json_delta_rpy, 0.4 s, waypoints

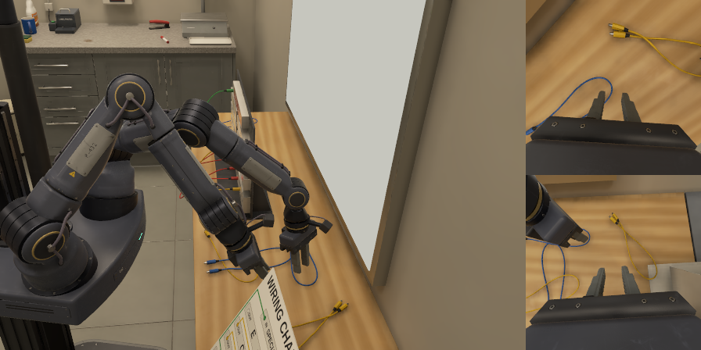R 536 -44 147, 50 16 -85, 31 -95 0, 30. L 625 81 75, 16 -10 -98, -53 -85 0, 30. Base. Camera 595 -918 950, -8 86 -51, 99 11 4

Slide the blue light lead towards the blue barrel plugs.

{"right": {"position": {"x": -0.1, "y": 0.2, "z": -0.5}, "rotation": {"roll": 0.0, "pitch": -0.4, "yaw": 0.5}}, "left": {"position": {"x": 1.5, "y": 2.5, "z": -57.7}, "rotation": {"roll": -0.1, "pitch": 0.1, "yaw": -1.0}}, "base": {"forward": 0.1, "left": -0.2, "turn_left": 0.0}}
